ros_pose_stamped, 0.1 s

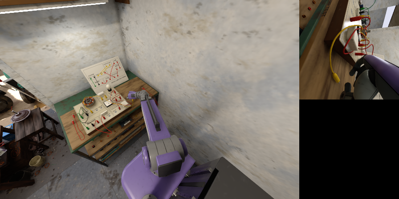R 645 -208 904, 58 -36 -73, 58 81 5, 6, tips 17 30 104, 18 66 105, 6 37 87, -9 31 78, -18 32 70. Base. Head -42 50. Camera 13 118 1673, 48 -43 -76, -67 -74 0
pose: {position: {x: 0.6451, y: -0.2080, z: 0.9041}, orientation: {x: 0.291, y: 0.884, z: -0.089, w: 0.356}}
gripper: {position: 0.0062}
thumb: {thumb_x: 0.0175, thumb_y: 0.0301, thumb_z: 0.1035}
index: {index_x: 0.0180, index_y: 0.0658, index_z: 0.1048}
middle: {middle_x: 0.0065, middle_y: 0.0368, middle_z: 0.0868}
ring: {ring_x: -0.0088, ring_y: 0.0313, ring_z: 0.0780}
little: {little_x: -0.0183, little_y: 0.0323, little_z: 0.0701}
base: {forward: 0.0000, left: 0.0000, turn_left: 0.000}
head: {pan: -0.734, tilt: 0.866}

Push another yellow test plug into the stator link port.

pose: {position: {x: 0.6447, y: -0.2079, z: 0.9009}, orientation: {x: 0.291, y: 0.884, z: -0.089, w: 0.356}}
gripper: {position: 0.0069}
thumb: {thumb_x: 0.0175, thumb_y: 0.0300, thumb_z: 0.1036}
index: {index_x: 0.0179, index_y: 0.0654, index_z: 0.1044}
middle: {middle_x: 0.0064, middle_y: 0.0369, middle_z: 0.0868}
ring: {ring_x: -0.0089, ring_y: 0.0311, ring_z: 0.0778}
little: {little_x: -0.0180, little_y: 0.0320, little_z: 0.0701}
base: {forward: 0.0000, left: -0.0002, turn_left: 0.000}
